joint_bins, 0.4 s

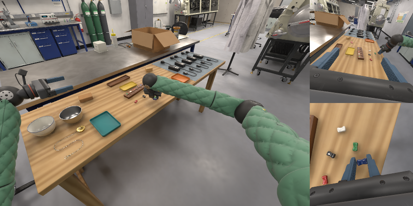R joints 69 24 -76 96 -137 93 83, 868 -12 47, 45 -14 -88, -29 -96 0, 27. L joints 11 36 20 116 91 -63 143, 726 451 251, 71 -69 -10, -70 -71 -4, 110. Torso joints 668. Camera 148 2 588, 77 -1 -64, -2 -100 0

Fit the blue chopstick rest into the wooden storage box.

136 122 128 105 144 94 64 52 128 128 128 128 128 128 128 255 128
